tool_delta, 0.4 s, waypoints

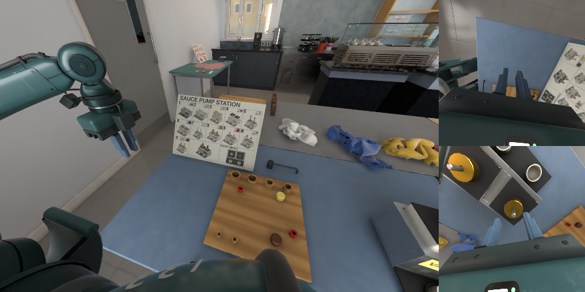R 571 277 151, 1 100 0, -84 1 -55, 47. L -245 258 305, 0 100 0, 34 0 94, 17. Base. Camera 518, 0 63 78, 100 0 0

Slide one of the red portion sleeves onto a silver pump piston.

R377589529500499453490 B500500500
